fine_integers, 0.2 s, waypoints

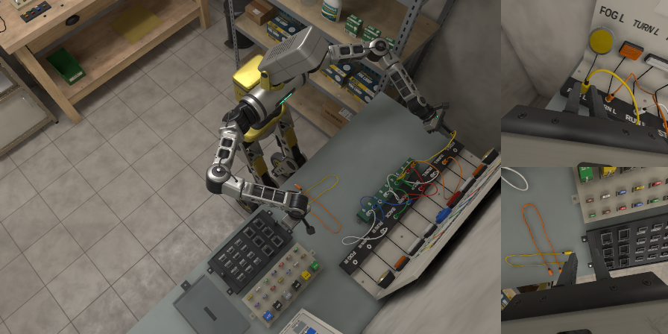R 470 -330 1027, 0 0 -100, 0 -100 0, 28. L 672 461 974, 84 23 -49, 26 -97 0, 16. Base. Camera 726 -736 2469, -34 29 -89, 71 70 -5
47004,-33016,102711,31412,-5,24,2770,67221,46083,97393,-25817,-3392,-15093,1601,0,0,0

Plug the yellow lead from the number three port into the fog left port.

47010,-33007,102727,31413,-6,27,2770,67420,46109,97294,-25837,-3423,-15084,0,-8,1,1
